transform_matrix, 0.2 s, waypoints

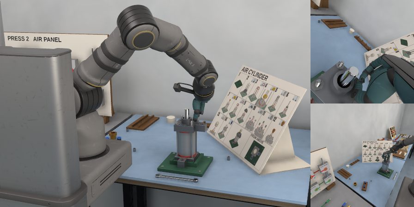R 400 -232 949, -1 17 -99, 100 10 0, 3, tips 16 28 91, 15 49 93, 5 38 53. Base. Camera -973 -618 1414, 90 35 -27, 35 -94 -2
matrix: -0.094 0.995 -0.013 0.400 0.981 0.095 0.171 -0.232 0.172 0.003 -0.985 0.949; gripper: 0.003; thumb: 0.016 0.028 0.091; index: 0.015 0.049 0.093; middle: 0.005 0.038 0.053
base: 0.000 0.000 0.000

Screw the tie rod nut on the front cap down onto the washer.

matrix: -0.600 0.793 -0.106 0.400 0.782 0.609 0.130 -0.231 0.168 -0.005 -0.986 0.948; gripper: 0.007; thumb: 0.016 0.024 0.091; index: 0.015 0.053 0.092
